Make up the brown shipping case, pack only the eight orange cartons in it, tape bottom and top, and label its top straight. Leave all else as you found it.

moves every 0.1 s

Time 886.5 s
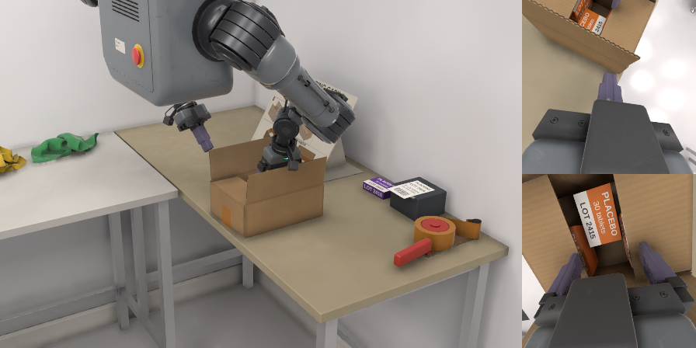C524 R507723717487596524587499549094e535639629 L461706742548578459435500424000e379591757

L544502523
L544502521
L536500509e519524503
L525498493
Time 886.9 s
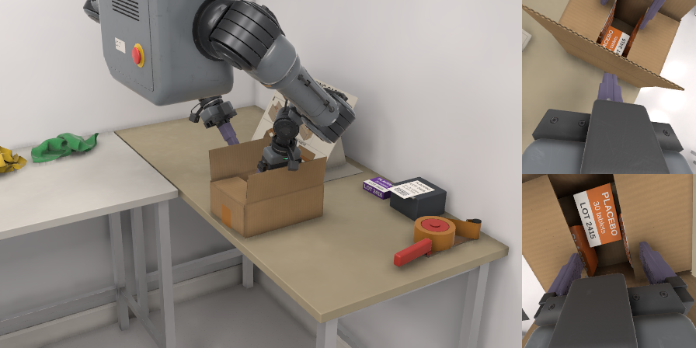C524 R507723717487596524587499549094e534639629 L478706748548578459435500424000e387605759

L517497481
L516498474
L516503471
L516509470
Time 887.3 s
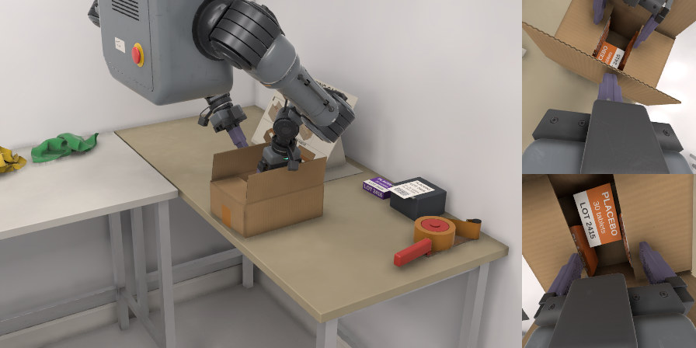C524 R507723717487596524587499549094e534639629 L486706737548578460435500424000e389609758

L513516472
L510521476
L506523483
L502522490
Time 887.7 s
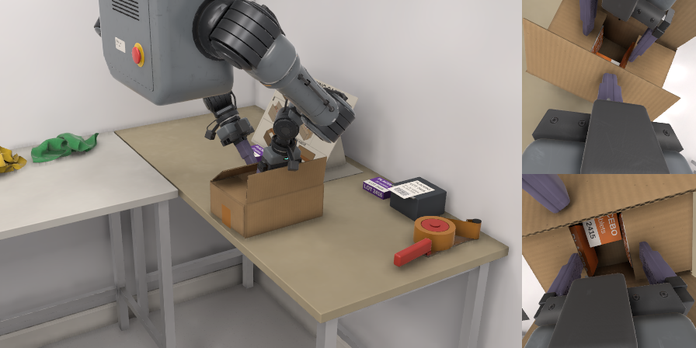C524 R507723717487596524587500549094e534639630 L491713729548577459435500424000e393618757

L499520494
L498519496
L497517497
L496515498
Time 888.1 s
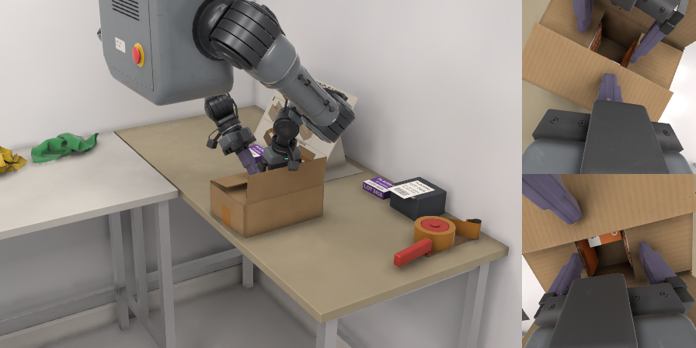C524 R507723717487596524587500549094e534639629 L492719727549577459435501424000e396622755

L495513499
L495511500
L495508500
hold
hold
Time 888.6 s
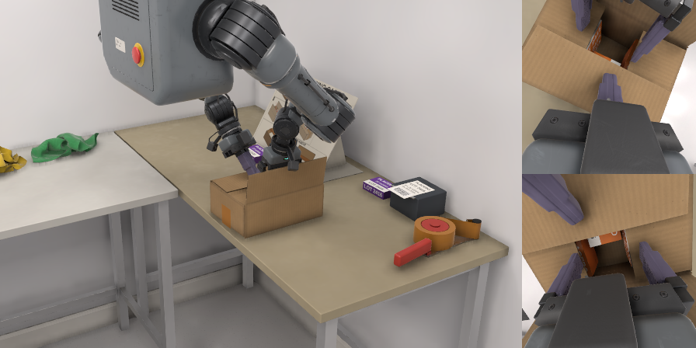C524 R507723717487596524587500549094e534639629 L492720727549577459435501424000e396624755

R500478499500500501497
R500454499
R502446499
R501448497500500500496e517482504
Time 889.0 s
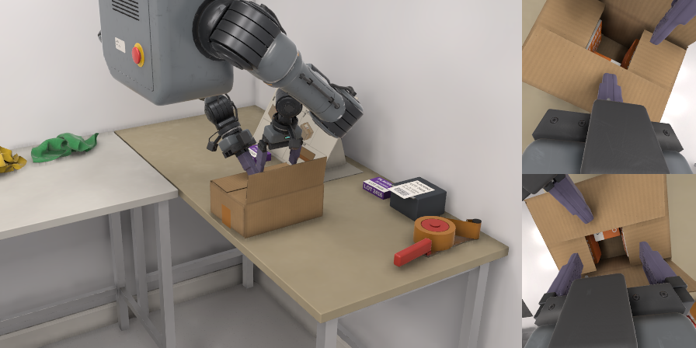C524 R507705716486596525587500549092e539636629 L492720727549577459435501424000e396624755

R503458492503499502500e521487492
R506471485507499504497
R508484479511499507500
R509493475514498509497
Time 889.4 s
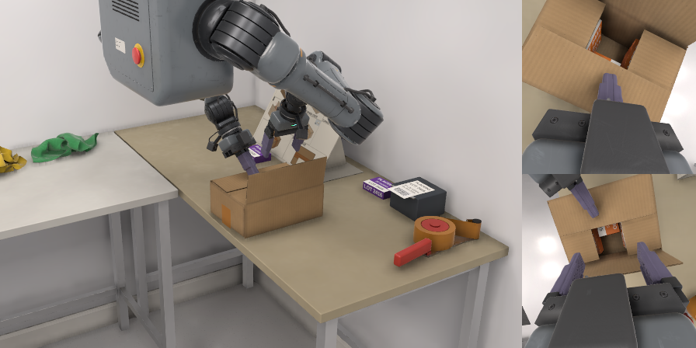C524 R510693710479591537586500550084e548635618 L492720727549577459435501424000e396624755

R510497472516497510500
R511498472517498510497
R511498472517498510500
R511498472516498510497
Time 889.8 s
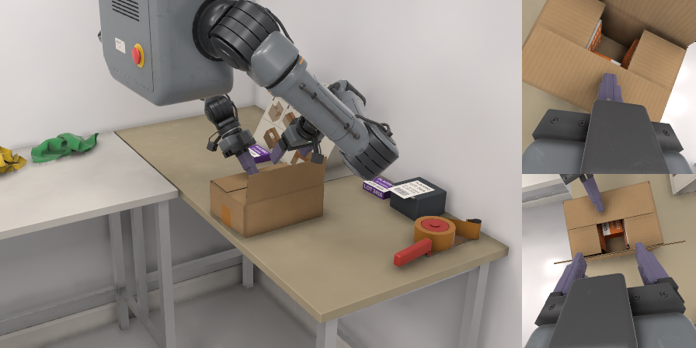C524 R515692697464575556584500554078e552643588 L492720727549577459435501424000e396624755

R510503474515498509500
R508512478513498507497
R504529487508499505500
R501541496503500502497
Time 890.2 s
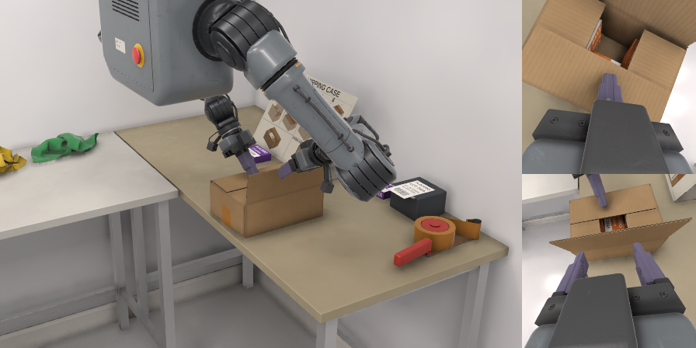C524 R518701690456561566583500555072e548645570 L492720727549577459435501424000e396624755

R495528507
R490507515500500500497
R488498523
R485499527499501500497
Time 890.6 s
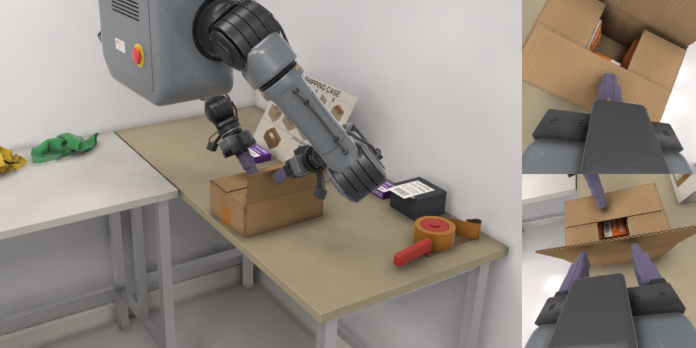C524 R514705698456561566583500555066e545649576 L492720727549577459435501424000e396624755

R483504529
R483511527500500500497
R486516522
R489518516500500500497
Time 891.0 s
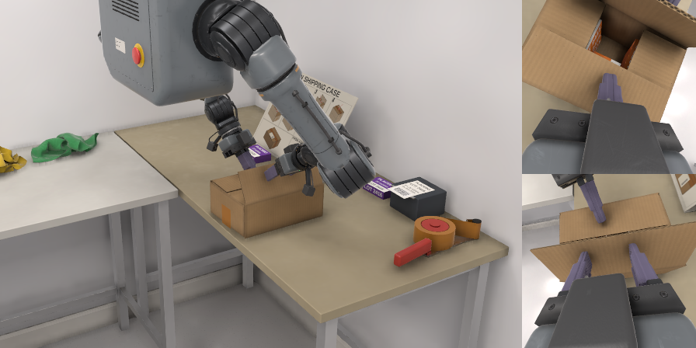C524 R508709709457561567584499555060e541652588 L492720727549577459435501424000e396624755

R492519510
R494520505498499500497
R496521502
R496519501498500500497
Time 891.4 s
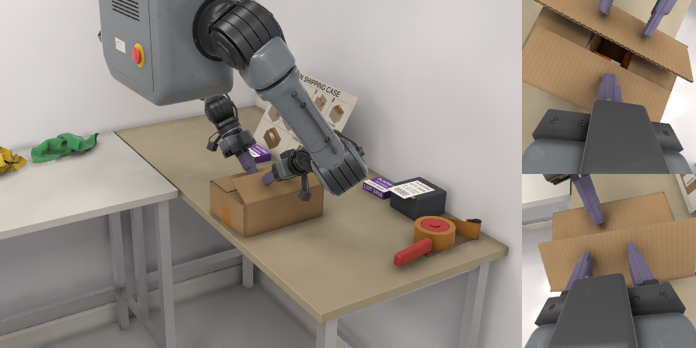C524 R506715712457561567583499555054e538654593 L492720727549577459435501424000e396624755

R497517499
R497514498498500500497 L495507500
R498509497 L495503500
R500503496499500500497 L495498501
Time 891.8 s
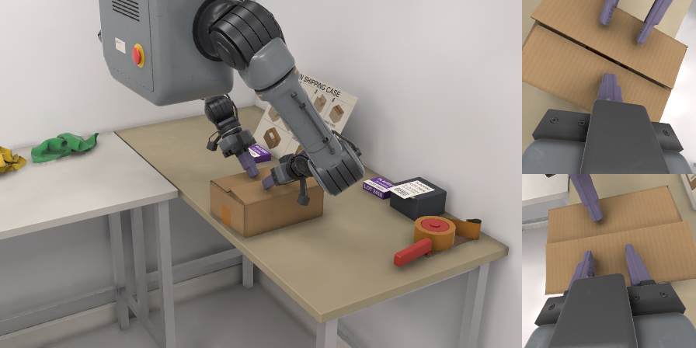C524 R506718713457561566583500555049e537654595 L492720727549577459435501424000e396624755

R501497494 L494493502
R502493492499500500497 L493490504
R503493490e508495492 L493490506
R504493489498500500497 L493491509
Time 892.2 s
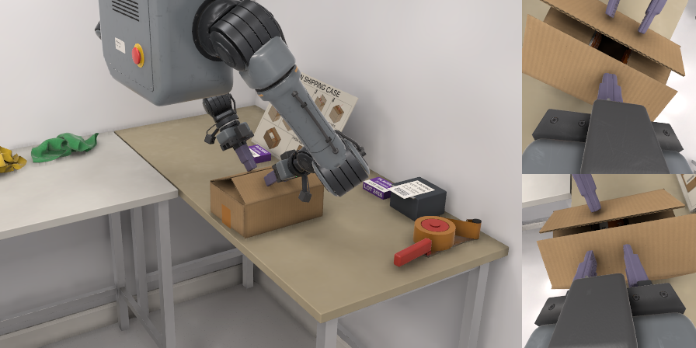C524 R507714710457561566584499555043e539653592 L490715729548578459435500424000e394620756

R505492487 L492489513
R507489485500500500497 L492484513500500500540
R513484478 L497471501500500500540
R520482471500499499520 L502462487500499500540
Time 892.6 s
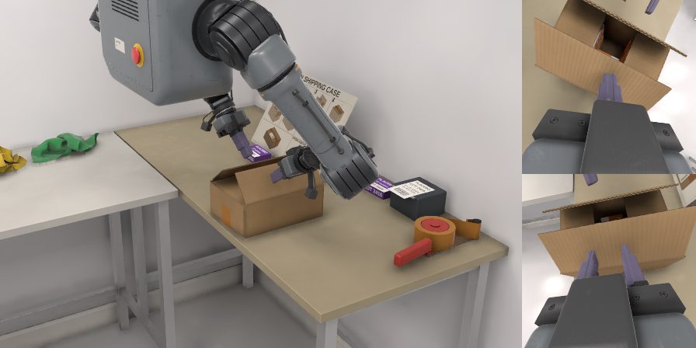C524 R511708702457562566584499555040e543651584 L488704731548578459435500424000e391613758

R527490473500494491500 L505471484500494501540
R530500480500490482500 L505485488499489501540
R532504485501488478500 L505493493500485501540
R533505485501487478500 L504497496500483501540
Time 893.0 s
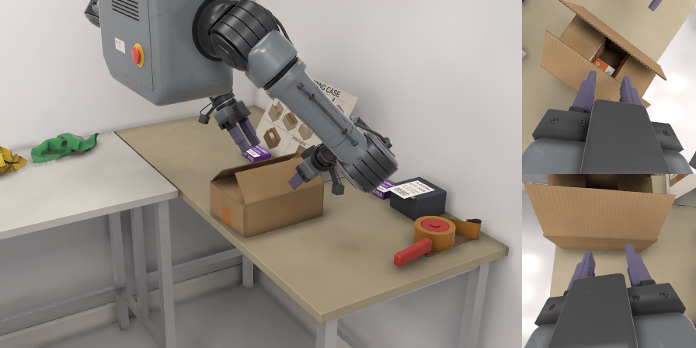C524 R525708693465571561571477567058e550644577 L490698727553579469450499413048e387608758

R534505483500488478500 L504499496500482501540
R534504484500488478500 L504499496500482501539
R533505484501488478500 L504500495500482501500
R534505485501488478500 L504500495500482501500
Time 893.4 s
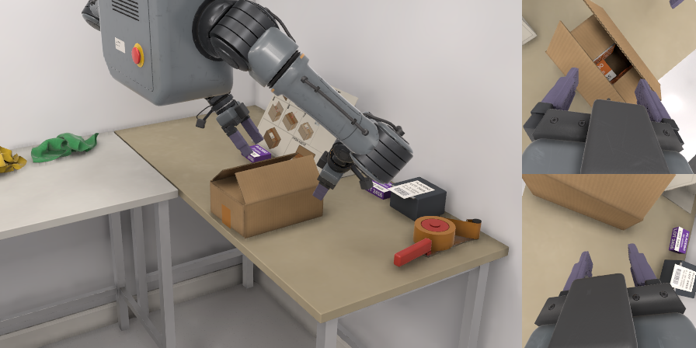C524 R539709687478579557549458576060e556638574 L492697725558580483473499404094e386609757

R533506485501488478500 L504501494500483501500
R533506485500488478500 L504501495500483502500
R533508484498487478500 L504500495500482502500e505513497
R535509484497486479500 L504500495501482501500e506514497
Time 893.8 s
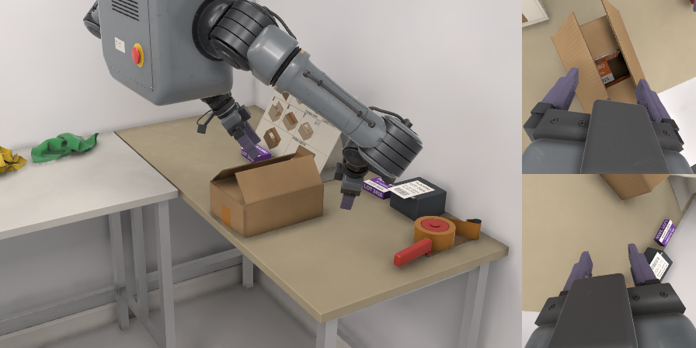C524 R555713679497584554512447584060e559632570 L494697722558581501504498400094e387614755

R534510484495486481500 L504500496501482501500e506518495
R534511483492486482500 L503501495500482501500
R533513483491485482500 L503500495500482501500
R534514483491485481500 L503500495500483502500
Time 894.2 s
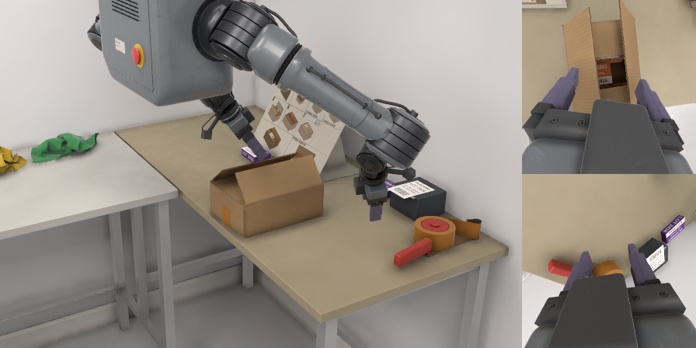C524 R571718672511589545478458588060e562628570 L495698720554582517532499405094e390623752

R534514483491485481500e507490507 L503500494500483502500
R534514484491485482500e506491506 L503500495501484501500
R533513484491485482500 L501501497501490501500
R532514484491485482500 L500501499
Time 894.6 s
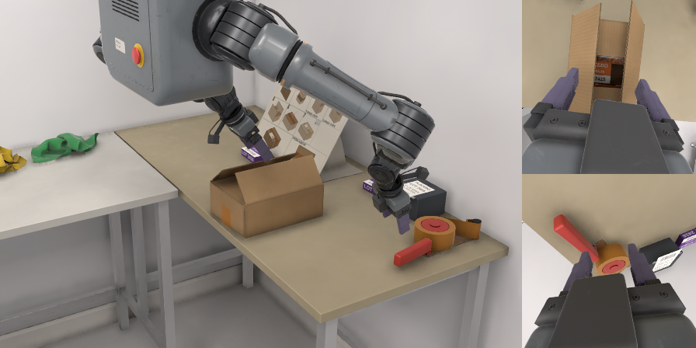C524 R586724665526589537448480583060e565625572 L496698718548583527549500413094e394632749

R533513485491485482500
R532512485492486483500
R520507490495492489500
hold
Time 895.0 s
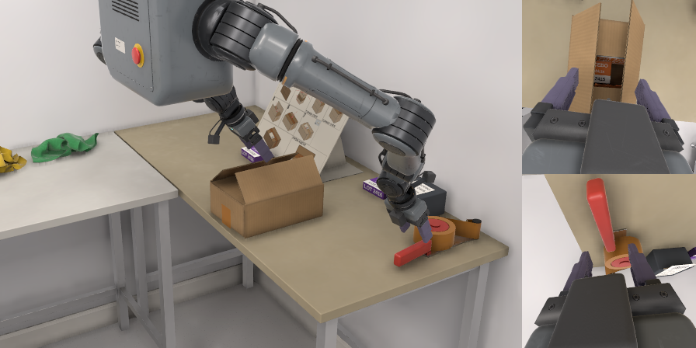C524 R597728660538586534434500575060e565624573 L496698718548583527549500413094e394632748

R500501501500500499500
hold
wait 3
R499500500
hold
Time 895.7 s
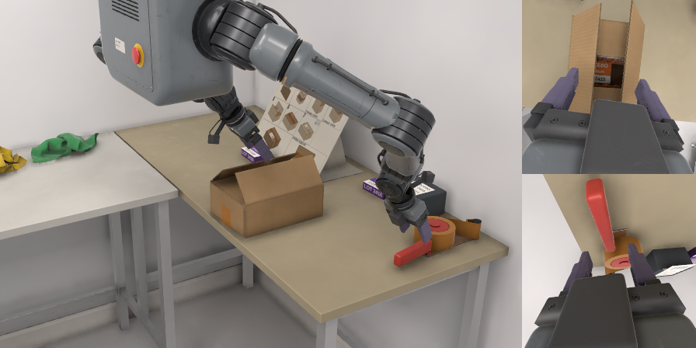C524 R597729660539586534434500575060e565624573 L496698718548583527549500413094e394632748

R499500500
hold
hold
R506511505 L496513499499496500500
R512522509500499500500 L492526498500494500490
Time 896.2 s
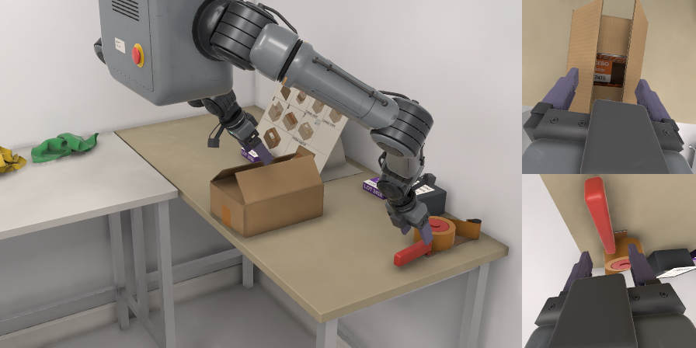C524 R599732662539586534434500575060e565625575 L495702718547583528552500415094e394632748

R513526511 L493525500501496500500
R514523510 L497520501500498499476
R509517507 L500516500
R505510504 L500514500500500500474
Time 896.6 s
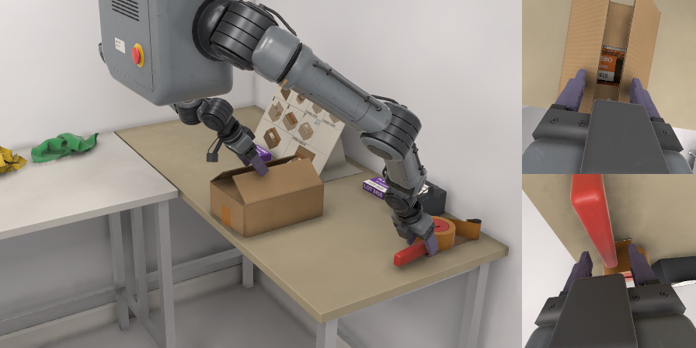C524 R603741665538586534433500574060e562631585 L494710718547583530554500416064e397634748

R504507502 L500514500
R503507503 L499516500500500501494
R502507503 L499517500
R502506502500500500460 L499517499500500500497
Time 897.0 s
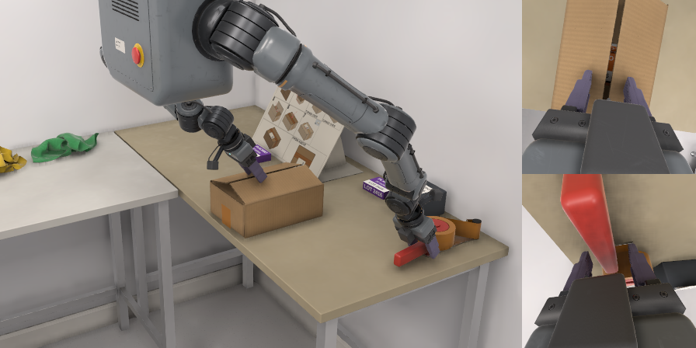C524 R605744667539586534433500574060e560633589 L494715718547583530554500416053e398637746

R502504501500500500460 L499517499
R501501500500500500460 L499516499
L499515499
R500499499500500500460 L499514499
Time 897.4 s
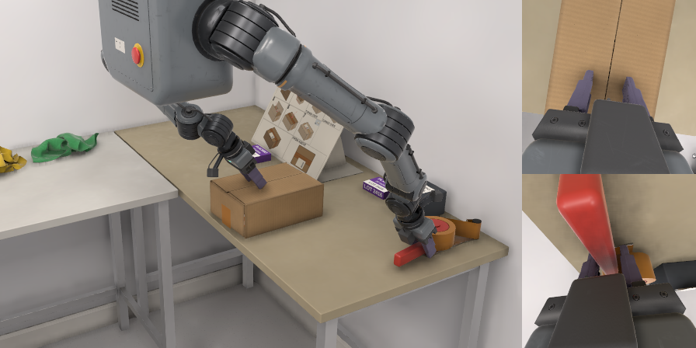C524 R605745667538586535433500574028e559633590 L494720718548582531554500416050e399639745

R500500499500500500464 L499512499
R501500499
L499512499
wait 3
R495489503500505507500
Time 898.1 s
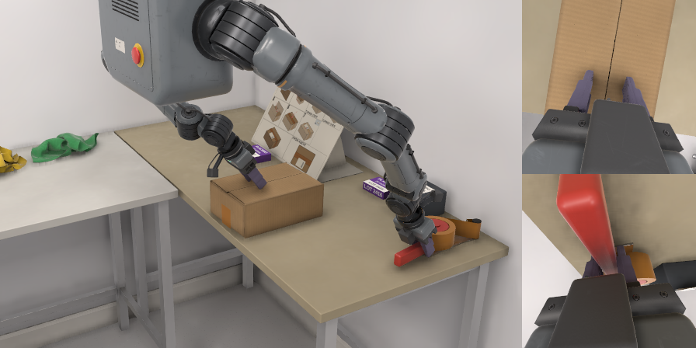C524 R605744667537586534434499575026e559633590 L494721718548582531554500416050e399639745

R489479508499511513500
R488473511499512515500
R487471511500512515500
R488471509500513515500
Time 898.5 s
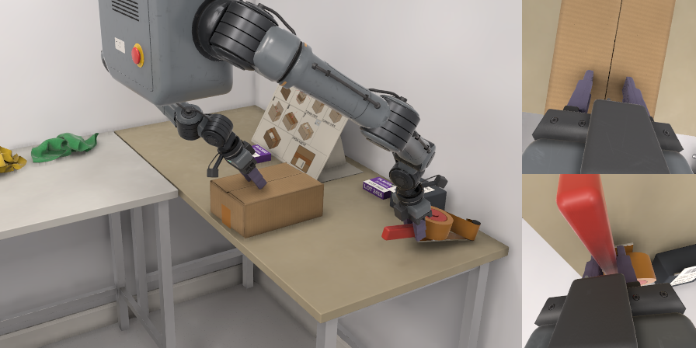C524 R598734671521594526451487586026e562629592 L494721718548582531554500416050e399639745

R489472509501513515500
R490475508502513514500
R491478505502513513500
R492479503503514513500
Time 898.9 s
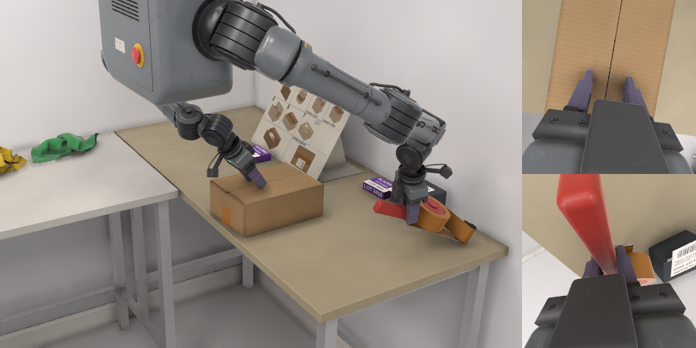C524 R593724674505597524473478594026e563626595 L494721718548582531554500416050e399639745

R494479502503514513500
R493480500503514513500
R493481499503514513500
R494483496504514513500
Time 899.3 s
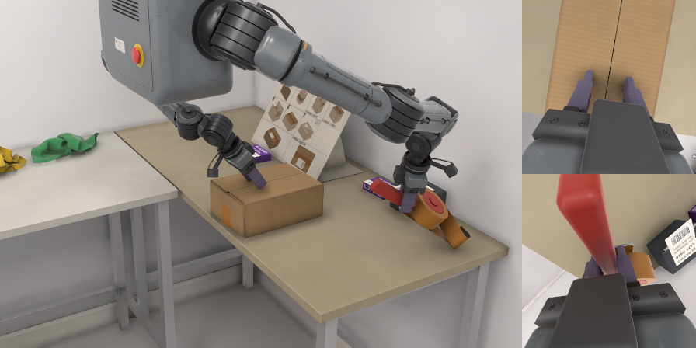C524 R590716675490595529500471596026e564625594 L494721718548582531554500416050e399639745

R495484495505514512500
R495485493505514511500
R495485492504515511500
R496486493504515511500
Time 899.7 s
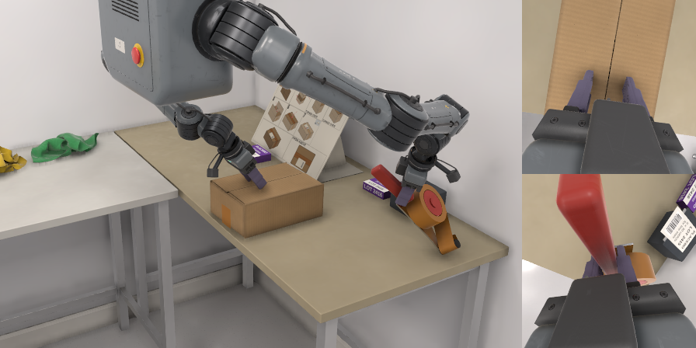C524 R587709672480590538528468591026e565626586 L494721718548582531554500416050e399639745

R495486497505514511500
R491483505505512511500
R488479514504510510500
R484475528504508509500
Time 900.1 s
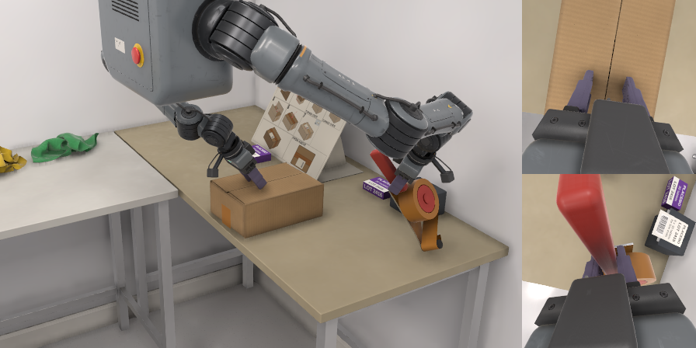C524 R583701676473584547549470582026e564628582 L494721718548582531554500416050e399639745

R481474538504506509500
R480474543504506508500
R481474542504506508500
R481473542505506509500
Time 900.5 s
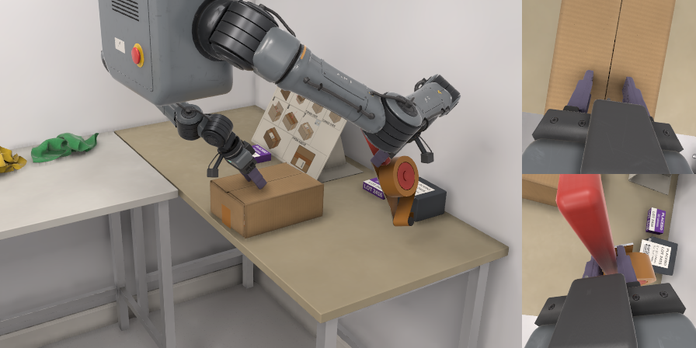C524 R573690695466576555561473575026e563628592 L494721718548582531554500416050e399639745

R481473542505506509500
R481473543504506508500
R481473543504506508500
R481473542504506509500
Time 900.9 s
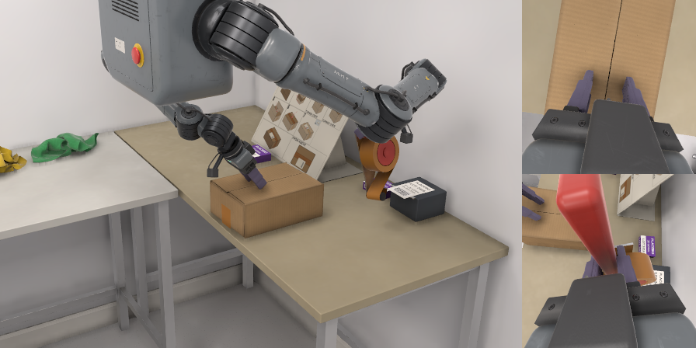C524 R564678715461568563571479567026e560628603 L494721718548582531554500416050e399639745

R481474542504506509500
R480473543505506509500
R481474542504506508500
R482477540504506508500
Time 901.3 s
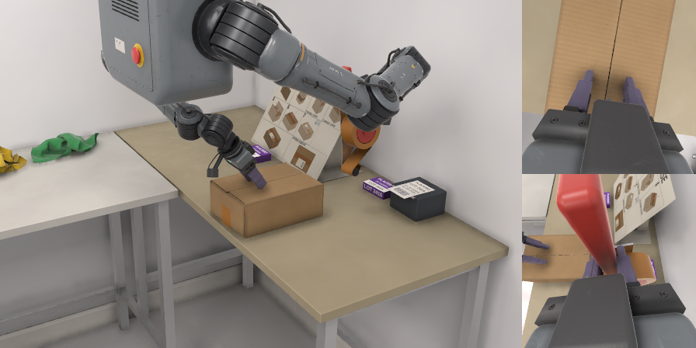C524 R554667734458558570579486559026e556627616 L494721718548582531554500416050e399639745

R482483537504506508500
R482498530503505507500
R482513524502503504500
R482530516
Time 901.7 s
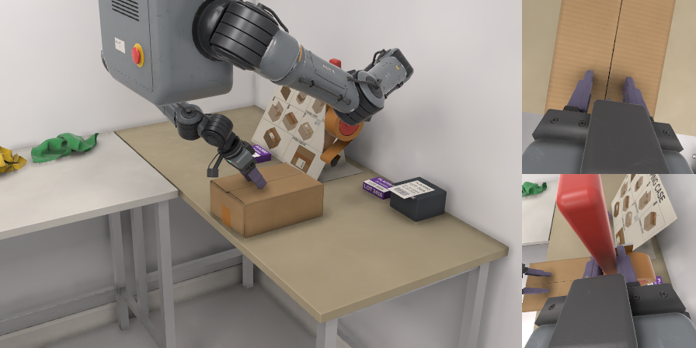C524 R546668747457551575584491554026e549627626 L494721718548582531554500416050e399639745

R482542510
R483548507
R485545506
R491527503
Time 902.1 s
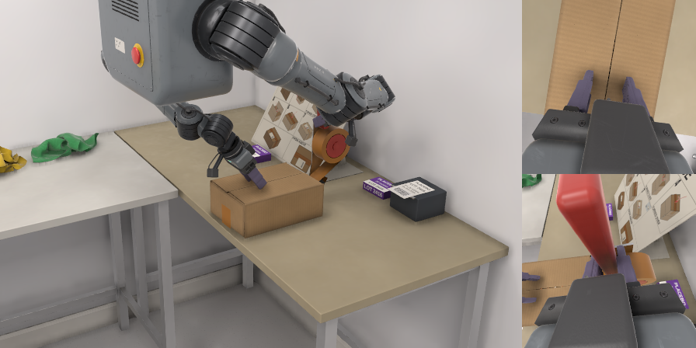C524 R538688751457551575584491554026e541630633 L494721718548582531554500416050e399639745

R498508500
hold
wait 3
R501500498
R502500498
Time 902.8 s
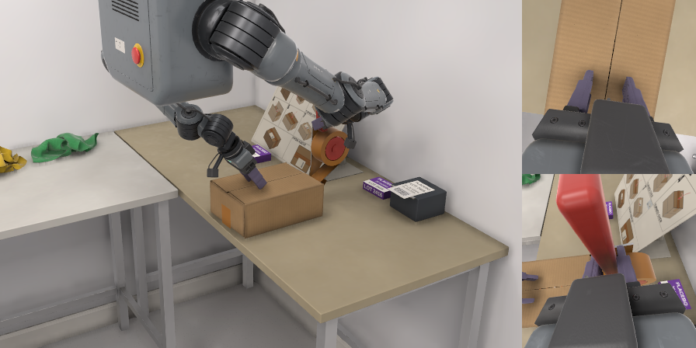C524 R538688751458552574584491554026e540630633 L494721718548582531554500416050e399639745

hold
hold
hold
R492500493501501500500
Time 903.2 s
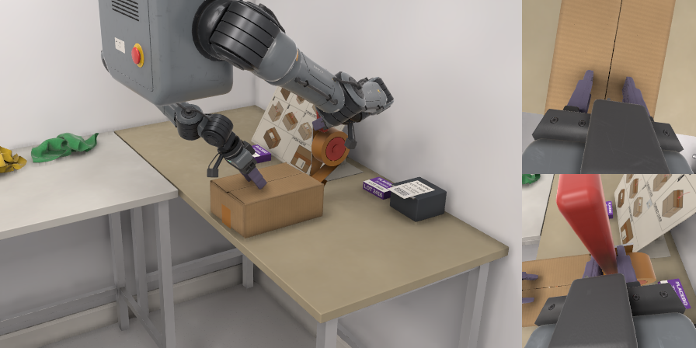C524 R538688751458552575584491554026e540630633 L494721718548582531554500416050e399639745

R484500488502502501500
R485501487
R491498493
R493499495
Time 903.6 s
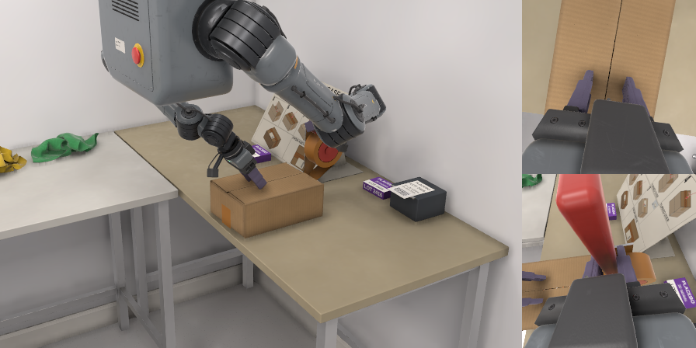C524 R533688747459550576585490552026e540640624 L494721718548582531554500416050e399639745

R492499493
R493492494
R496483496
R497478498
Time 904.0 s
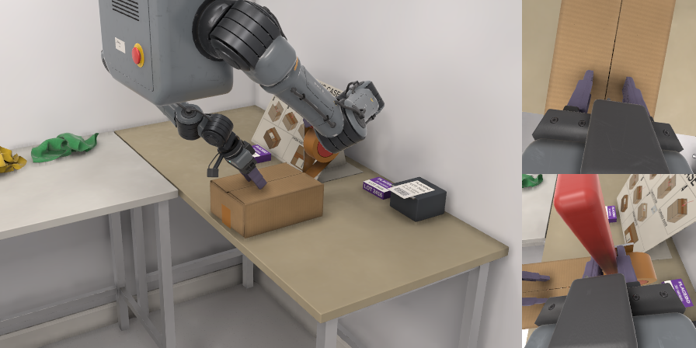C524 R532684746460550577585487552026e540641620 L494721718548582531554500416050e399639745

R497478498
R496482497499499503500
R495488496499499502500
R492492494500500500500
